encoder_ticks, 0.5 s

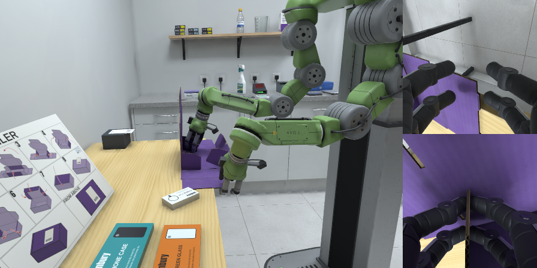R joints 10 -20 52 74 24 -104 -37, 520 -311 24, 32 -20 -93, 52 85 -1, 0, tips 18 -7 145, 18 5 145, -18 3 144, -18 -8 145. L joints 4 -23 62 56 73 -114 -65, 468 78 13, 5 -57 -82, 22 80 -55, 32, tips 18 24 147, 18 -23 147, -18 -24 147, -18 24 147. Torso joints 722. Base. Camera 707 860 404, -19 -95 -26, -98 21 -4
2162,1826,2635,2890,2324,870,1625,0,18,-7,145,18,5,145,-18,3,144,-18,-8,145,2089,1790,2755,2682,2879,746,1308,32,18,24,147,18,-23,147,-18,-24,147,-18,24,147,722,0,0,2048

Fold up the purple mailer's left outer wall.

2164,1833,2622,2873,2326,875,1621,0,19,24,124,18,-37,110,-18,-38,109,-18,36,111,2050,1782,2740,2695,2856,796,1310,32,18,24,147,18,-23,147,-18,-24,147,-18,23,147,722,0,0,2048
